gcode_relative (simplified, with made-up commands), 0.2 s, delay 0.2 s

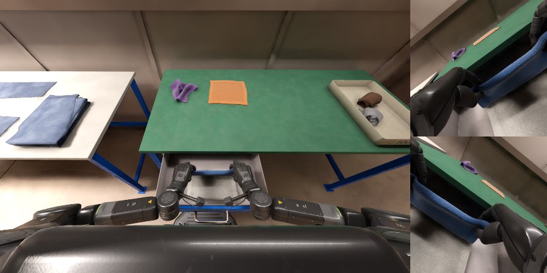R 306 -132 772, 37 14 -92, 92 10 38, 0, tips 16 46 121, 19 61 126, 3 60 125, -12 54 122, -28 56 109. L 308 68 771, 37 -14 -92, -92 11 -39, 0, tips 17 -44 122, 30 -55 125, 3 -57 126, -12 -50 122, -27 -52 110. Base. Head 0 54. Camera 69 0 1415, 57 0 -82, 0 -100 0

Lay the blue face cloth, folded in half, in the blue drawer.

T1 G91 G1 X-3.4 Y-0.5 Z-3.4 A0.0 B1.1 C0.0 S0.0
T2 G91 G1 X-3.5 Y-0.2 Z-3.2 A0.2 B1.1 C0.0 S0.0
T2 M100 (thumb) -0.1 -1.4 -0.8
T2 M100 (index) -0.1 -1.3 0.8
T2 M100 (middle) 0.8 0.9 -0.7
